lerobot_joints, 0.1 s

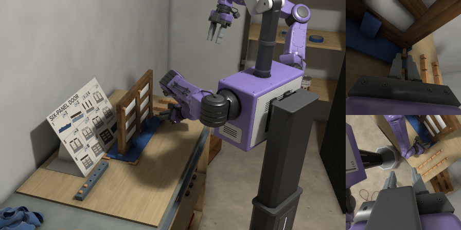R joints 156 43 61 101 2 -105 -6, 402 -121 1345, 0 34 -94, 100 0 0, 40. L joints 92 -10 40 77 -119 -85 13, 610 1 900, 87 20 -44, 43 -75 50, 14. Torso joints 831. Base. Camera -711 1219 1924, 62 -61 -49, -69 -72 3
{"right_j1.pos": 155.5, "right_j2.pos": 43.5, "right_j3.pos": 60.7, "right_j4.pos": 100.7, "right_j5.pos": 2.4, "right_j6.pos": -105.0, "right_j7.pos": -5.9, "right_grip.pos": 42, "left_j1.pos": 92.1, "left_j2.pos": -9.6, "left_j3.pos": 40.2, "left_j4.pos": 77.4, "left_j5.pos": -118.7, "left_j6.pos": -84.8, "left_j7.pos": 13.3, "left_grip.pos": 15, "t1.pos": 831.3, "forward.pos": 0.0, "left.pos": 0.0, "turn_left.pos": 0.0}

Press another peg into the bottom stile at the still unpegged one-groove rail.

{"right_j1.pos": 155.6, "right_j2.pos": 43.5, "right_j3.pos": 60.6, "right_j4.pos": 100.7, "right_j5.pos": 2.4, "right_j6.pos": -105.0, "right_j7.pos": -5.9, "right_grip.pos": 42, "left_j1.pos": 92.3, "left_j2.pos": -9.1, "left_j3.pos": 39.6, "left_j4.pos": 76.2, "left_j5.pos": -119.6, "left_j6.pos": -82.6, "left_j7.pos": 12.1, "left_grip.pos": 0, "t1.pos": 831.2, "forward.pos": 0.3, "left.pos": 0.0, "turn_left.pos": 0.0}
